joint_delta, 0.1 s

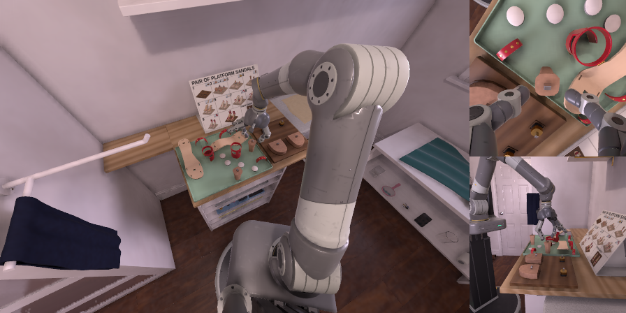R joints -5 28 14 102 -21 58 -69, 586 160 119, 1 5 -100, 28 96 5, 50, tips 0 -38 176, 30 125 157, 0 35 178, -30 123 159. Torso joints 814. Camera 11 168 757, 57 9 -82, 15 -99 0

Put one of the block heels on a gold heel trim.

R497514499503502480509501t500500500i500500500m500500500r500502498
